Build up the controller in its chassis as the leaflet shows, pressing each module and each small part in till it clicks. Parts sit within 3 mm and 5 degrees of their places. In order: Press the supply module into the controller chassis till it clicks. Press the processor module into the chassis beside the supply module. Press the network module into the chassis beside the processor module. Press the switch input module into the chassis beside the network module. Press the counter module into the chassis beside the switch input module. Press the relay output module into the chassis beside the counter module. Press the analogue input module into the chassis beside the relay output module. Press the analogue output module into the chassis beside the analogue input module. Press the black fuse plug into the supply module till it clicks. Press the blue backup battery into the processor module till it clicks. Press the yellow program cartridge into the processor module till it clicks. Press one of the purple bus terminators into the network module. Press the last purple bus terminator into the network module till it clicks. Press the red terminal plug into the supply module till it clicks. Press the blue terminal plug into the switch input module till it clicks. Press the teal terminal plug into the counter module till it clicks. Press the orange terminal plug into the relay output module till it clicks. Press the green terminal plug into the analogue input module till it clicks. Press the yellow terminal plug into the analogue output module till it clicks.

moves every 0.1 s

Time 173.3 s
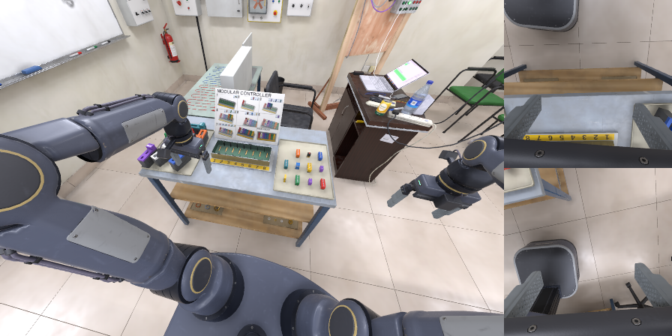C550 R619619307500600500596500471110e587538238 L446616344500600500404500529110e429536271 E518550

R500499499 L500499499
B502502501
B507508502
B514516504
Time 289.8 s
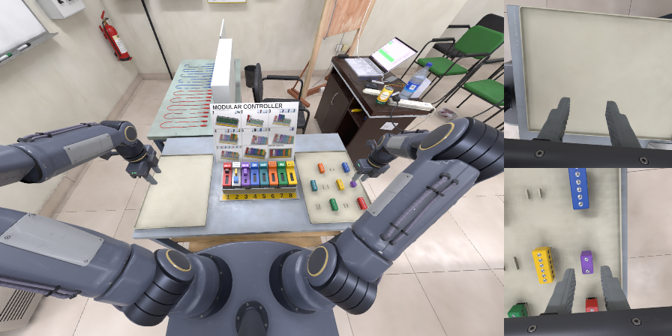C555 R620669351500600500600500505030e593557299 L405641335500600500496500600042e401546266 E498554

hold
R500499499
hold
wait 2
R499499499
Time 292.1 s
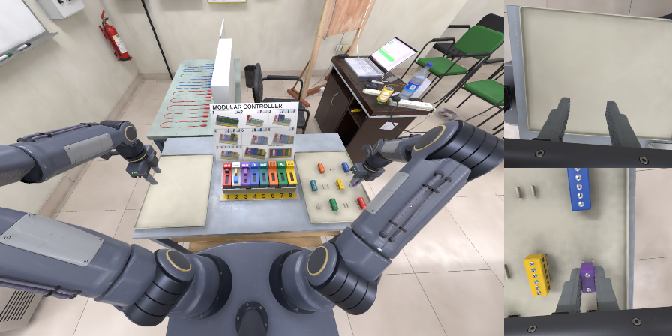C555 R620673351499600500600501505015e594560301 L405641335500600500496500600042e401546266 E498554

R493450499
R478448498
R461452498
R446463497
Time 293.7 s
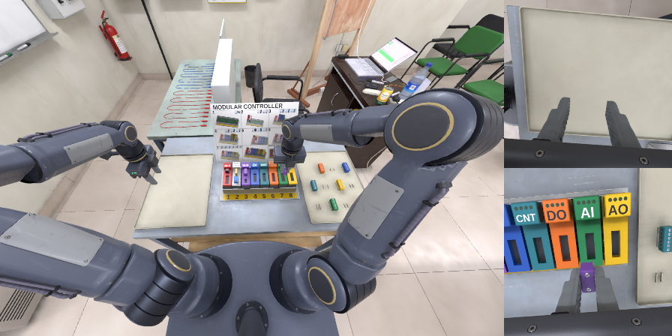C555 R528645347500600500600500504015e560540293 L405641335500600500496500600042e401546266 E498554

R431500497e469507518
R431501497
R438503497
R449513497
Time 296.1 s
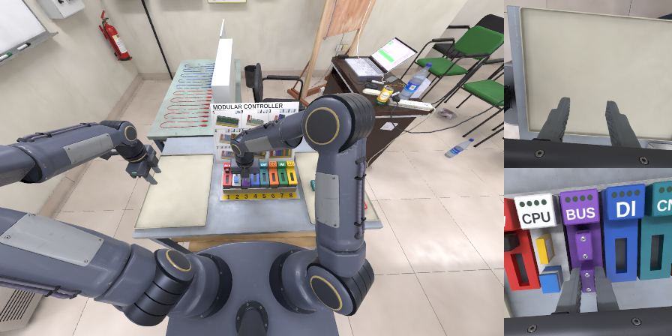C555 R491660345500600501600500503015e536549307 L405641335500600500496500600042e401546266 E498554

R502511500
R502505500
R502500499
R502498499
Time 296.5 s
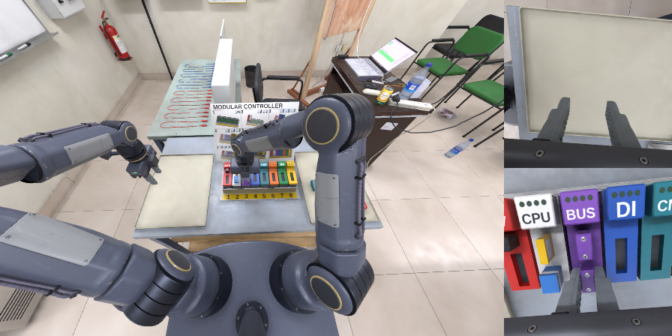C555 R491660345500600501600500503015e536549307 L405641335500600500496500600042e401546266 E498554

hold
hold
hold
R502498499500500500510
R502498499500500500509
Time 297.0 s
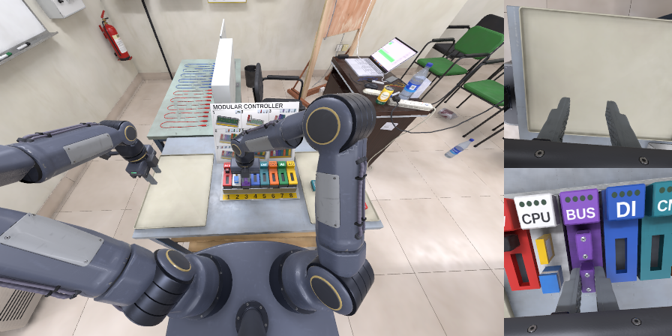C555 R491660345500600500600500503015e536549307 L405641335500600500496500600042e401546266 E498554

hold
hold
R500496500
R501483500
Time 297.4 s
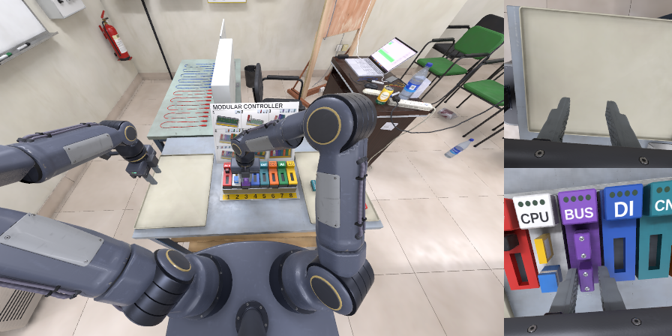C555 R492660345500600500600500503024e536549306 L405641335500600500496500600042e401546266 E498554

R506470498500500500510
R525467495
R547476492
R563487490
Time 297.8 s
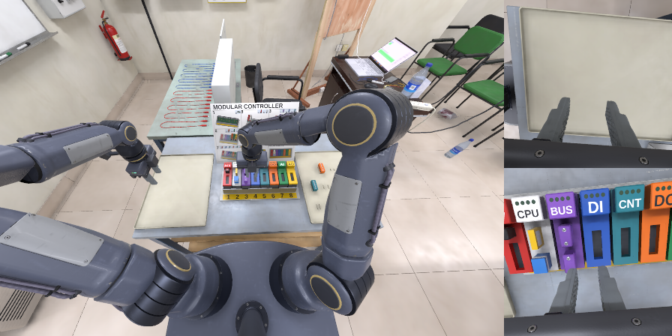C555 R501648344500600501600500503024e546543299 L405641335500600500496500600042e401546266 E498554

R568495489
R569499488
R569500489
R568500489
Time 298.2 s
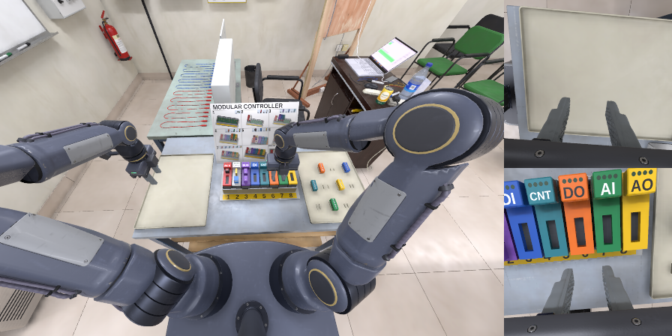C555 R529647340499600501600501504034e562538289 L405641335500600500496500600042e401546266 E498554

R567500489
R568500488
R569499488
R567499489
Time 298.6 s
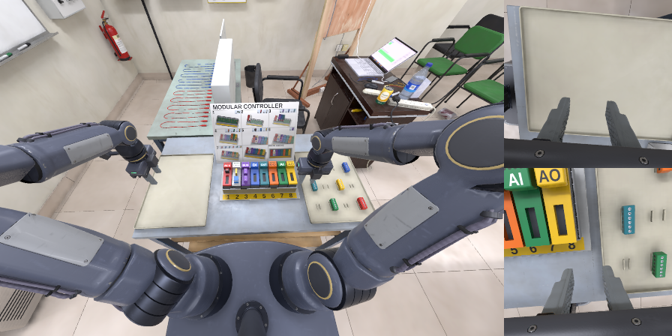C555 R556647336499600501600501504034e573537279 L405641335500600500496500600042e401546266 E498554

R568499489
R568500489
R567500489
R568501489
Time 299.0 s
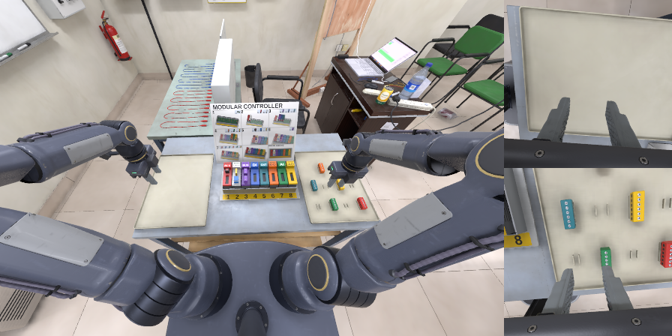C555 R584647332499600500600501503034e578537273 L405641335500600500496500600042e401546266 E498554

R567503489
R566509489
R564518489
R553532491
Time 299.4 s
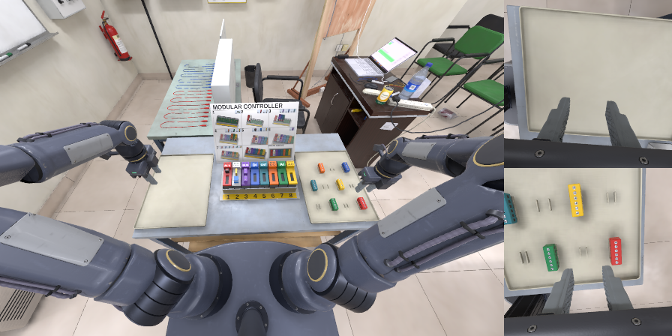C555 R611651328499600500600501503034e584541277 L405641335500600500496500600042e401546266 E498554

R537541494
R520542496
R507535498
R500520499
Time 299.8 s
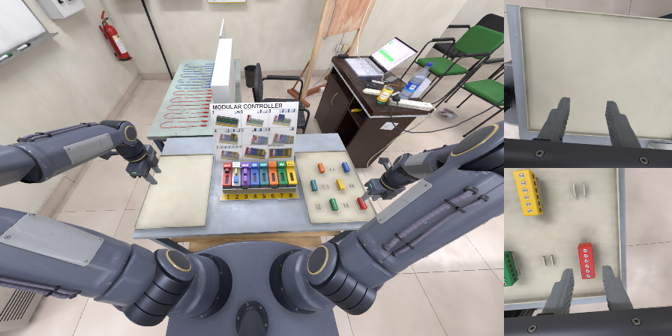C555 R622667327499600500600501503034e591549287 L404641335500600500496500600042e401546266 E498554

hold
R499500500
hold
R499501500
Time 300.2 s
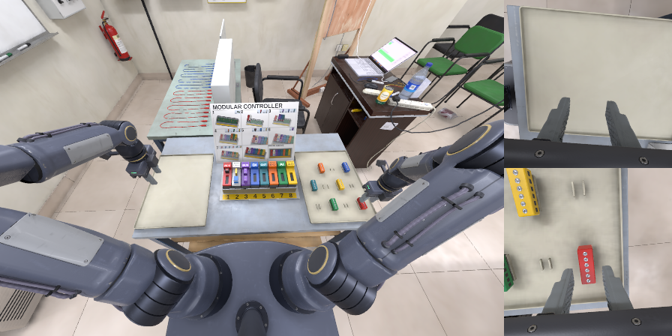C555 R622669327500600500600500503034e592550288 L405641335500600500496500600042e401546266 E498554

R498508499500499500500
R497517499500498500500
R498520499500498500500
R500517500500499500466
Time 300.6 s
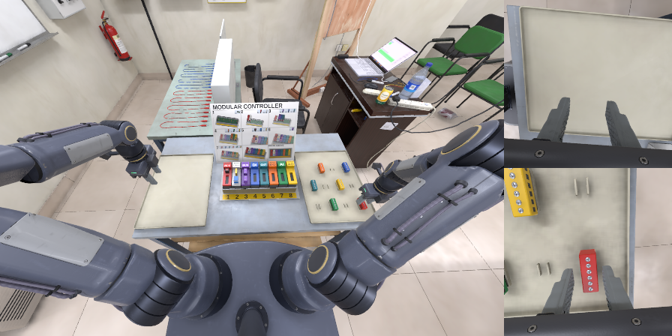C555 R621675327500600500600500505034e593553291 L405641335500600500496500600042e401546266 E498554

R500510499
hold
hold
hold
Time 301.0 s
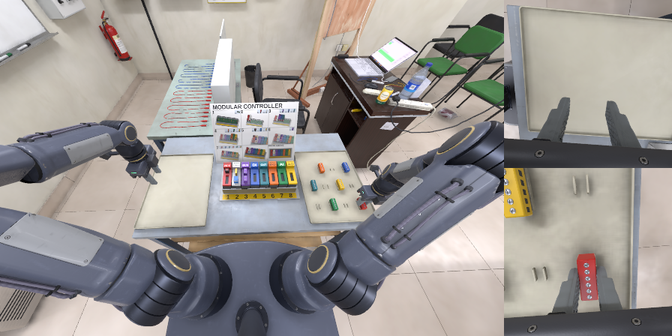C555 R621678327500600500600500506019e594554292 L405641335500600500496500600042e401546266 E498554

hold
R500497499
R500488499
R499475499
R498461500
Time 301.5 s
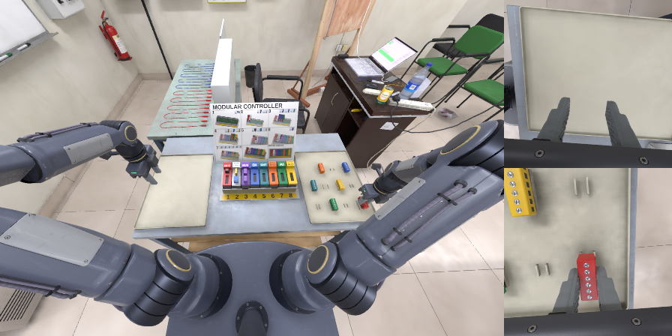C555 R621673327500600500600500506019e593551290 L404641335500600500496500600042e401546266 E498554

R494452500
R481449502
R465451504500500500500
R449461507
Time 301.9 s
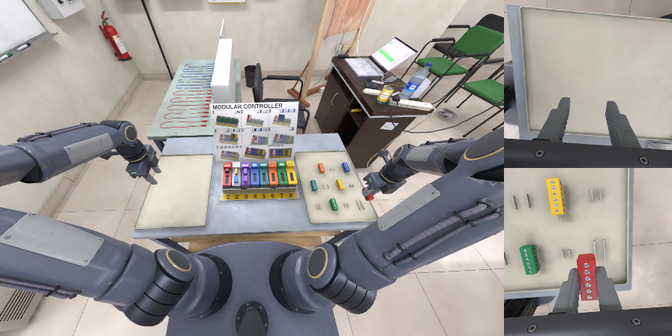C555 R616656327500600501600500506019e584541278 L404641335500600500496500600042e401546266 E498554

R440474508
R436485509
R435492509
R433496509
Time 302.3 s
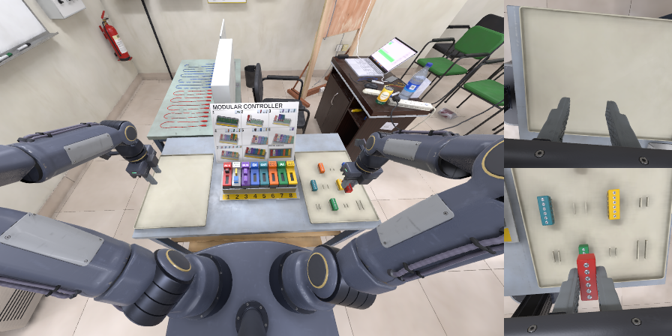C555 R588646331500600500600500506019e578537272 L405641335500600500496500600042e401546266 E498554

R433498509
R432499509
R432500509
R433500509
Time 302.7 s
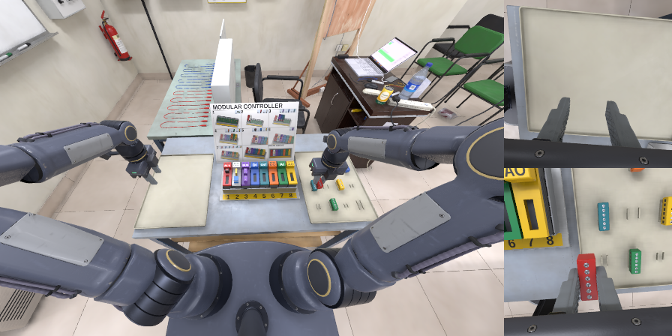C555 R560645335501600500600499506019e574536276 L405641335500600500496500600042e401546266 E498554

R433500509
R432499509
R433499509
R433499509
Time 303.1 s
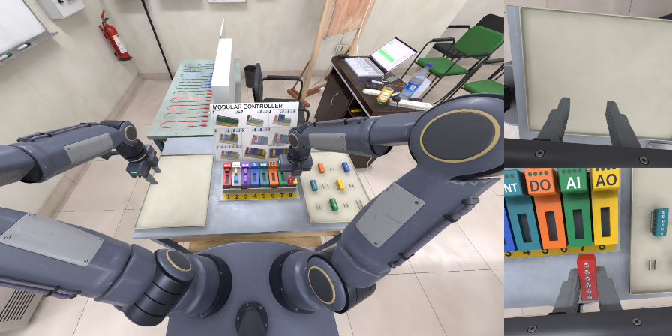C555 R533645339501600500600499506019e564538287 L405641335500600500496500600042e401546266 E498554

R434500509500501501500
R434500508
R433500509
R435499509
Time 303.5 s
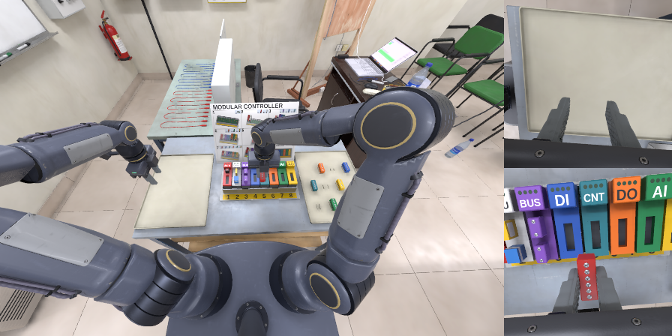C555 R505646342500600500600500505019e549541297 L405641335500600500496500600042e401546266 E498554

R434499509
R435500509
R439504508
R453514506
